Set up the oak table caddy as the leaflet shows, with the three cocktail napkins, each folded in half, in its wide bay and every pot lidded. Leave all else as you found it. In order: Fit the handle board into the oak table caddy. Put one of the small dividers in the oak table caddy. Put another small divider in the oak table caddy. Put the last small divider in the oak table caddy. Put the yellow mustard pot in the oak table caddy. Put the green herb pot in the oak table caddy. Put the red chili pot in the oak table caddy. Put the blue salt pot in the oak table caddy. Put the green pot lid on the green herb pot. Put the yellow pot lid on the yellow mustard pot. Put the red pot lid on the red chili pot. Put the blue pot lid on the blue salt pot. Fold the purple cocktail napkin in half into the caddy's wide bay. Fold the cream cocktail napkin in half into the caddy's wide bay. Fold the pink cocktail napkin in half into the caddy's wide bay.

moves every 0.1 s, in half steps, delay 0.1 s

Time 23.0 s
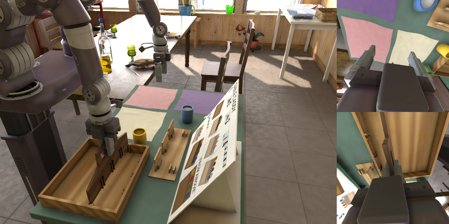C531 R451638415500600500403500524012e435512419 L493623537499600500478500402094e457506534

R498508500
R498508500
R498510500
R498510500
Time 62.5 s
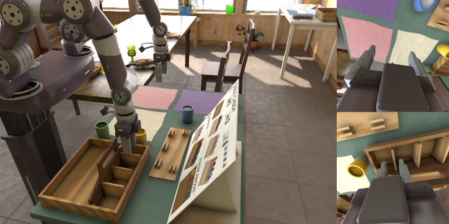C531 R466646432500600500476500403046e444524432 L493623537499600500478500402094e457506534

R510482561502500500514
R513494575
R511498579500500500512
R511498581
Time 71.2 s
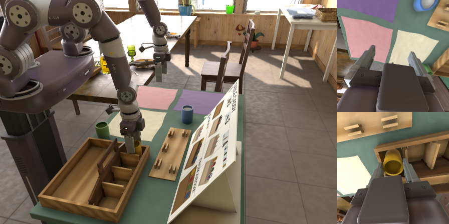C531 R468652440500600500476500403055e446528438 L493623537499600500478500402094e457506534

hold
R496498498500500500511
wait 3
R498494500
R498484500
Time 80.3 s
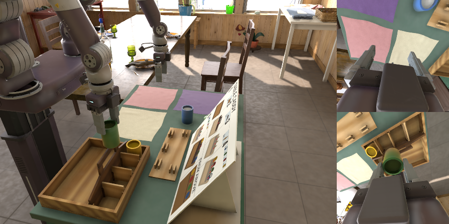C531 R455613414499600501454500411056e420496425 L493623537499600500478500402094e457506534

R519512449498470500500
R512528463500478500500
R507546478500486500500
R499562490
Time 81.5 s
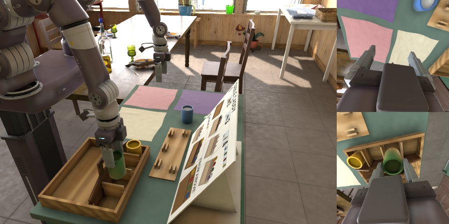C531 R459634403500600500476500403056e434512413 L493623537499600500478500402094e457506534

hold
hold
hold
R498498502
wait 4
R496502500
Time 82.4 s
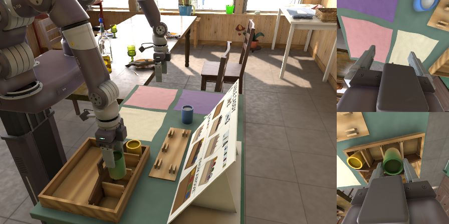C531 R459635403500600500476500403056e434512413 L493623537499600500478500402094e457506534

R496506502
R496508502
R496508500
R494508500
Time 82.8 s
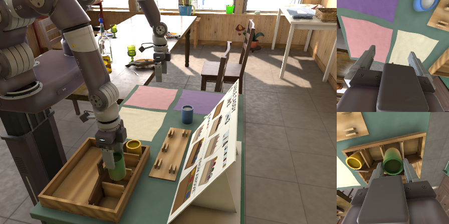C531 R459636403500600500476500403056e435513413 L493623537499600500478500402094e457506534

R496508500
R496508500
R498508500
R498510500
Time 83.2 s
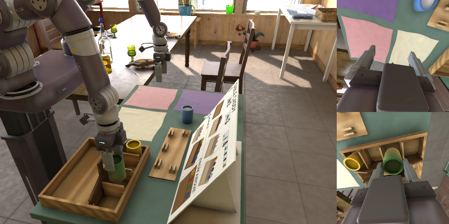C531 R458639403500600500476500403056e436515413 L493623537499600500478500402094e457506534

R498510500
R498508500
R498508500
R498510500
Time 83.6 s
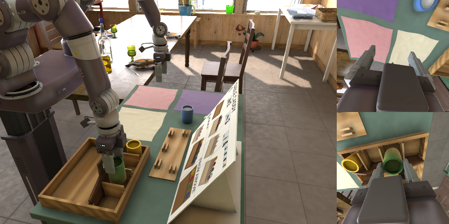C531 R458641403500600500476500403056e437517412 L493623537499600500478500402094e457506534

R498510502
R498508502
R498508500
R498508500
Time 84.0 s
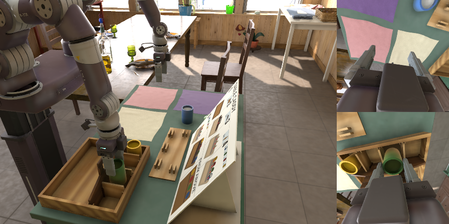C531 R458644403500600500476500403056e438519412 L493623537499600500478500402094e457506534

R498510500
R498510500
R498508500
R498508500
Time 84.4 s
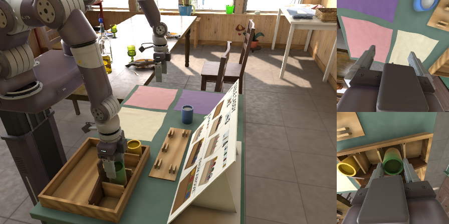C531 R458646403500600500476500403056e439522411 L493623537499600500478500402094e457506534

R498508500
R498508500
R498508500
R498510500
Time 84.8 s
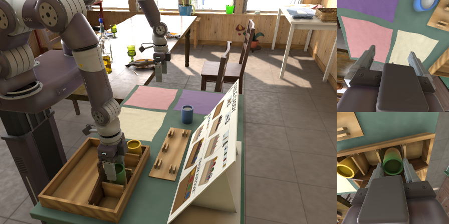C531 R458649403500600500476500403056e440523411 L493623537499600500478500402094e457506534

R498510500
R498510500
R498508500
R498506500
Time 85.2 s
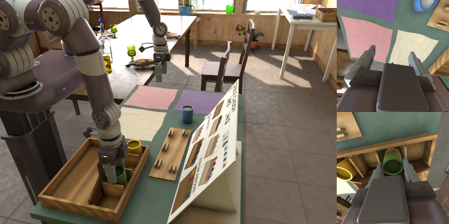C531 R458651403500600500476500403056e441526410 L493623537499600500478500402094e457506534

R498506500
hold
R498498500
hold
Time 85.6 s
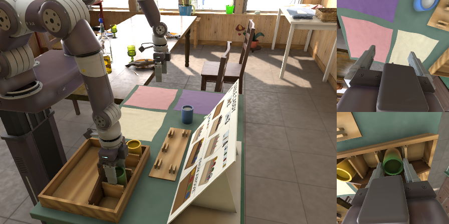C531 R458652403500600500476500403056e442527410 L493623537499600500478500402094e457506534

hold
hold
hold
hold
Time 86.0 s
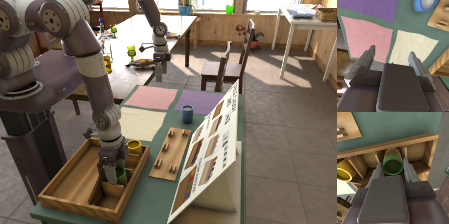C531 R458652403500600500476500403056e441527410 L493623537499600500478500402094e457506534

R498498500500500500510
hold
hold
hold
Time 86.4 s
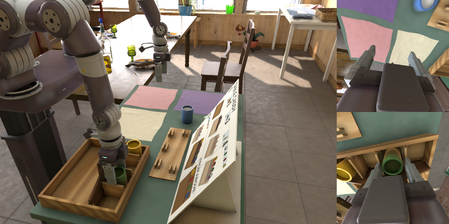C531 R458652403500600500476500403066e441527410 L493623537499600500478500402094e457506534

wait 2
R498494502
R498484502
R498462500 L500500500
R498440500 L502500500
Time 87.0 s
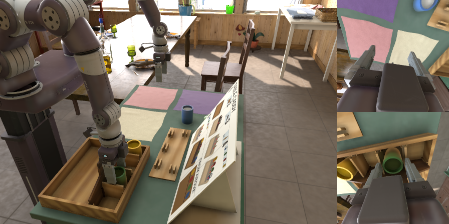C531 R458650403500600500476500403066e441525410 L493623537499600500478500402094e457506534

R498422500 L506500502500498500500
R498414504500498500500 L512502501
R501422520500496500500 L518504501500496498500
R504440538500494500503 L522508499500494498496
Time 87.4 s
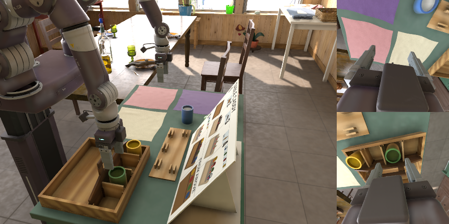C531 R459634404500600500477500403066e434513414 L495624537499600500479500402094e458507534

R508466562500492500500 L528510500500494500500
R511488579500490500500 L532510500500494500500
R512500591500488502500 L532510500500494498500
R512502595502488502500 L532510500500494498497
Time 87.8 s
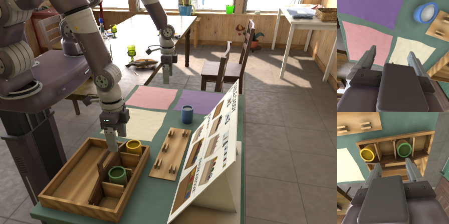C531 R461628418500600499483499402069e432507423 L501626537499600500484500401090e462511533

R510504596502488500500 L532508500500494498500
R510504596502486500504 L534510500500494498500
R512504595502486500500 L534510500500494498500
R512506595502486500500 L534512500500492500497
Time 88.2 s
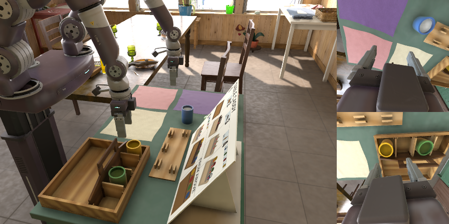C531 R464629437500600499492499400073e434507435 L509629537499600500488500401087e466516533

R512506595502488500500 L534510498500492500500
R512504595502488500503 L532510498500494498500
R510504596502486500500 L532508498500494498500
R510504596502486498500 L530508498500494498497
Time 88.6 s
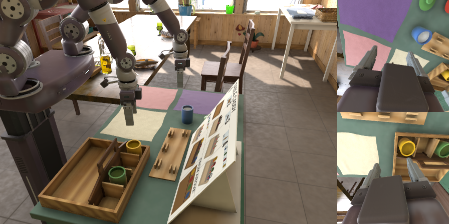C531 R467630457500600499501499400076e435510448 L516631537499600500494500400084e470521533

R512504597502486500500 L528508498500494498500
R512504599502486500503 L524508498500496498500
R512504597502488500500 L518506499500496498500
R512504593504488500500 L514502499
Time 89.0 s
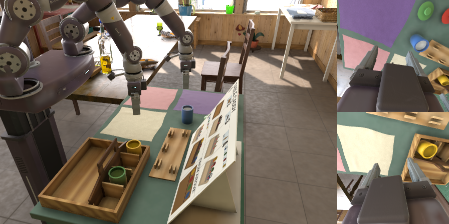C531 R469631478500600498511498401079e436513460 L523634537500600500497500400081e473526533

R509504582504488500500 L508500497
R506504570502490500500 L504500498
R503502546 L500500498500498500500
R502500524502496498500
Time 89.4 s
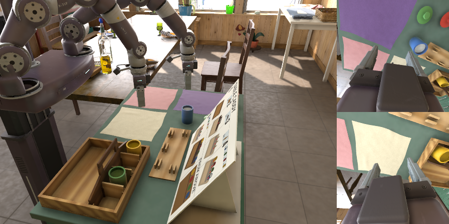C531 R471632494499600499518499402079e436518470 L524634537500600500498500400081e474528533

hold
L498496498
hold
hold
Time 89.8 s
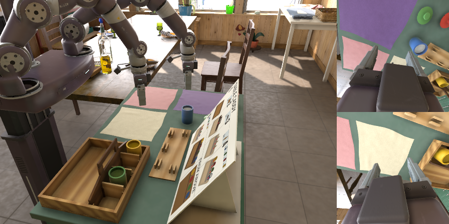C531 R472632496500600500519500402079e436519471 L525634537500600500499500400081e474529533

hold
hold
L496496498
R498498496 L496494496
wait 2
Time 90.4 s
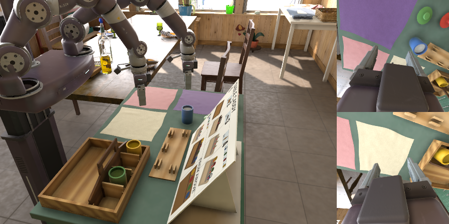C531 R472632495500600500519500402079e436519471 L525634537500600500499500400081e474528533

hold
hold
B506505498
B516513494
B527522489
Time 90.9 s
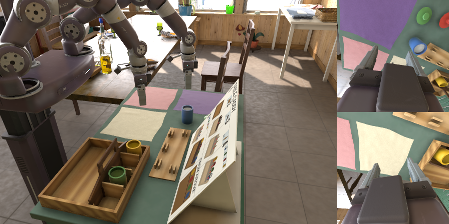C531 R473632496501600500519500402079e437519472 L526633537501600500499500400081e475528534

B537530485
B544535482
B548538481
B548539480
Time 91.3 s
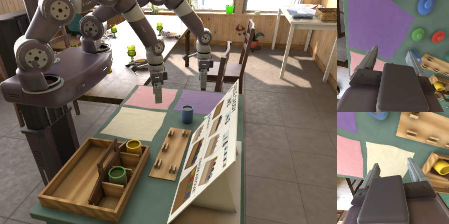C531 R493632501500600500514500401079e452519477 L547634540500600500494500400081e493529538

B545537482
B540532484
B532525487
B520516491
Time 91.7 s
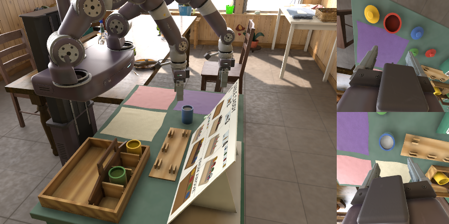C531 R515632505500600500509500400079e474519484 L571634542500600500489500401081e518528542

B509508496
L489494498
hold
hold
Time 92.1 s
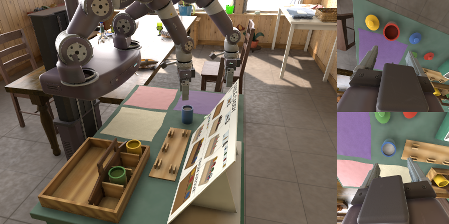C531 R518632506500600500508500400079e480518486 L575634541500600500488500401081e525527543

hold
R506502501
hold
hold
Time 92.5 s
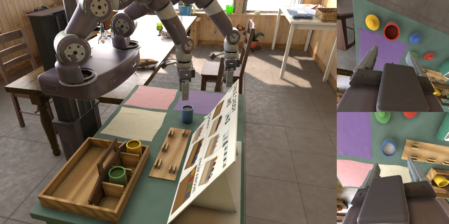C531 R519632506500600500508500400079e480519486 L576634542500600500488500401081e525529543

hold
hold
hold
R500502500 L502502500
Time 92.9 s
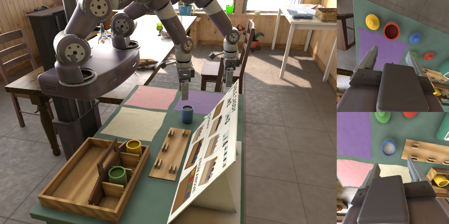C531 R518632506500600500508500400079e480519486 L575634541500600500488500401081e525528543

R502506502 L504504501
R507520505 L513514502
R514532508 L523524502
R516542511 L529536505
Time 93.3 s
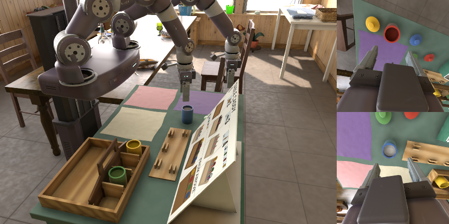C531 R520635507500600500508500400079e481521486 L577637542500600500488500401081e526530543

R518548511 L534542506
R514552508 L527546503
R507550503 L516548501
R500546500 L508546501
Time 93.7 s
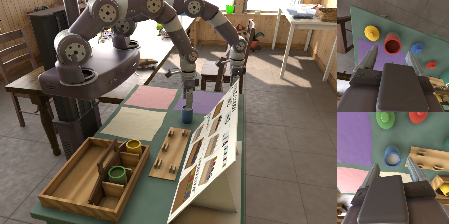C531 R524646509500600500508500400079e486531489 L584646543499600500488500401081e530542544

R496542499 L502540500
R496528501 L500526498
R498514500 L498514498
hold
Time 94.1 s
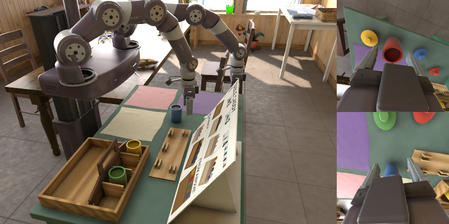C531 R524654509500600500508500400079e488538490 L585654543500600500488500401081e532551544

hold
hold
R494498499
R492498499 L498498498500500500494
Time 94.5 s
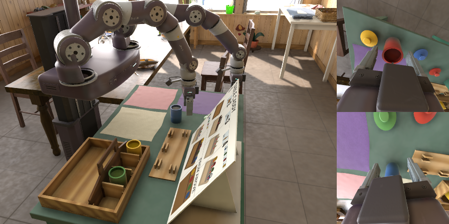C531 R524654509500600500508500400079e488539490 L585654543500600500488500401081e532552544

R480498503
R468498506 L498496498500500500489
R456498506
R452498506 L496496499500500500496
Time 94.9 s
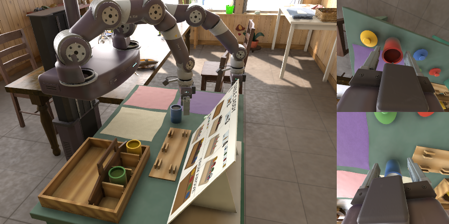C531 R519654510500600500508500400079e486537491 L585654543500600500488500401069e532552544

R456498504
R462498501
R473500499
hold
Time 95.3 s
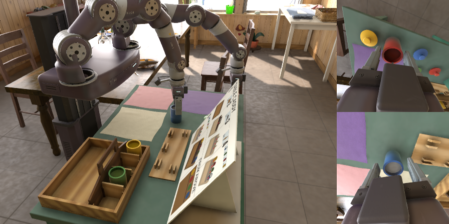C531 R511654511501600500508500400079e483534493 L585654543500600500488500401065e532552544

R494500499
R496498499
hold
hold
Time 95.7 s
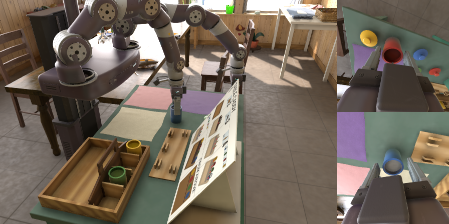C531 R510654511500600500508500400079e482534494 L585654543500600500488500401065e532552544

R498500498500500500495 L498498500500500500495
hold
R498498498500500500495 L498498498502500500495
hold
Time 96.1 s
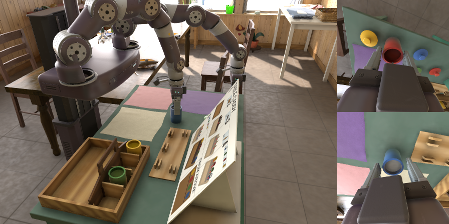C531 R510654511500600500508500400068e483534494 L585654543500600500488500401055e532552544

R498498498500500500495 L498496498500500498495
hold
R498498500500500500495 L498496498500500500495
hold
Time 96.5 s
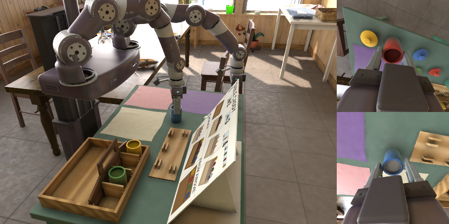C531 R510654511500600500508500400058e483534494 L585654543500600500488500401055e532552544

R498498498502500500495 L498496498500500500504
hold
R498498498500500500495
hold
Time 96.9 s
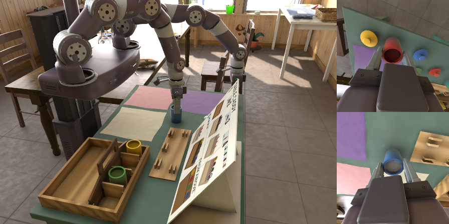C531 R510654511500600500508500400056e483534493 L585654543500600500488500401055e532552544

hold
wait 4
L496494499
hold
hold
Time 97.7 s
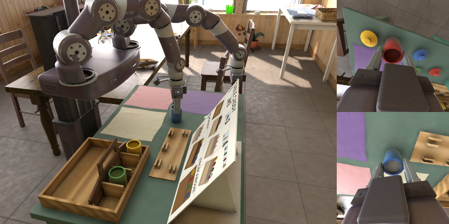C531 R510654511500600500508500400056e483534493 L585654543500600500488500401055e532552544

hold
R498496498 L496494499
R498490498 L496486499
R495478497 L490470500
R495464497 L484454499
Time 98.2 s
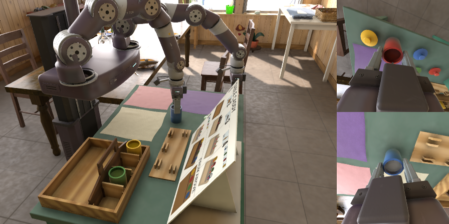C531 R510654511500600500508500400056e483534493 L585653543500600500488500401055e532551544

R495448495 L470444491500502500500
R494438491 L458442483
R493440485500502500500 L447450477500502500500
R490448477500504500500 L438460472500502500500
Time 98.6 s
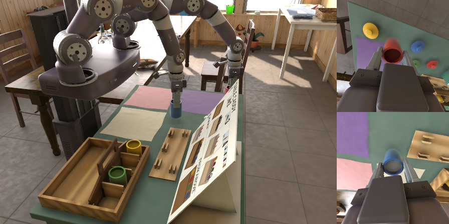C531 R510644510500600500508500400056e480526491 L580643542500600500487500401055e528538543

R485460464500506500500 L434464469500504502500
R483472452500508500500 L433464465500504502500
R480482443498510500500 L431464464500504502500
R477486437498510500500 L432468461
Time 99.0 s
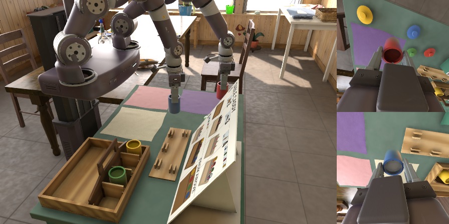C531 R508636503500600501504501400056e477517486 L567636536501600500485500401055e522525539

R476488435500510500500 L438474458500502500500
R476488433500510500500 L441480452500504500500
R476488435498512500500 L445486445
R476488435498512500500 L448490438
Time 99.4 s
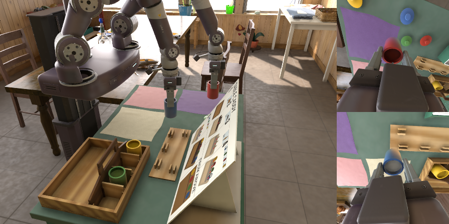C531 R503633490500600501497501400056e475512478 L554631527501600500483500401055e515516534

R476488435500510500500 L450494436498502502500
R476488435500510500500 L450496436
R476488435498510500500 L450496434500502500500
R476488435498510500500 L448496434500502500500
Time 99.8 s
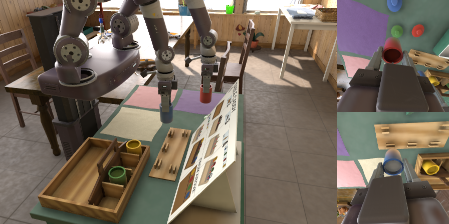C531 R499631476500600501488501401056e473508469 L544630514500600500482500402055e509512526

R476488435500512500500 L450494434
R476488435500512500500 L450494434498502500500
R476488435498510500500 L450494436
R475490437498508500500 L450496438498502500500
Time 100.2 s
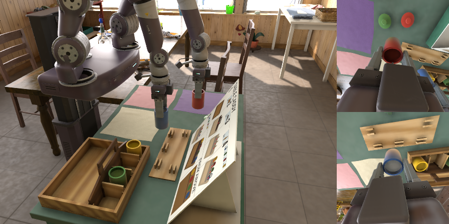C531 R494629461500600501480501402056e470505458 L532629499501600500480500402055e502510515

R473492438 L450496436
R473496440498502500500 L450496436500502502500
R473496440498502500500 L450494436
R471498438 L452496435498502500500
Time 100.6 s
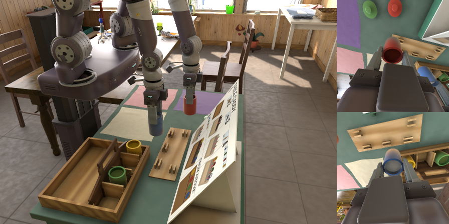C531 R489628449500600500476500403056e468503451 L524629487500600500479501402055e497510509

R469498439 L452496435498504500500
R469498439 L450496436
R469498439 L450494436
R471498438 L450494436498502500500
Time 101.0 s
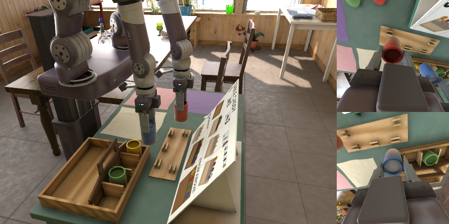C531 R483628436500600500476500403056e464503442 L514628474500600501477501403055e490511501

R471498438 L448496436
R469496439 L448496438
R469496439 L449496440
R471498438 L447496440
